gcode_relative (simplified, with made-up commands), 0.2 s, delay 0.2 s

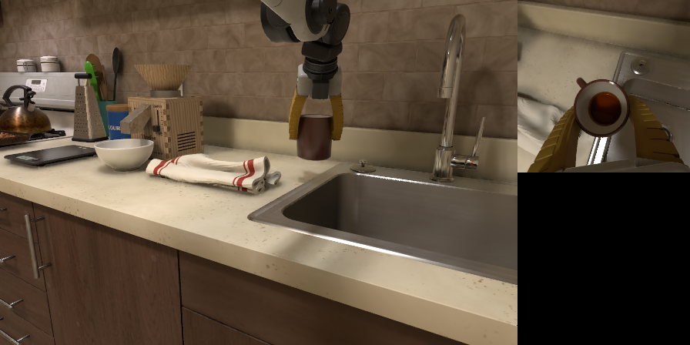R 648 609 1021, 15 45 -88, 95 -30 0, 76. Camera 330 -176 1152, 22 94 -25, 97 -23 0

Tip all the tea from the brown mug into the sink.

G91 G1 X13.6 Y-45.6 Z-0.4 A-0.8 B-0.1 C4.3 S53.1
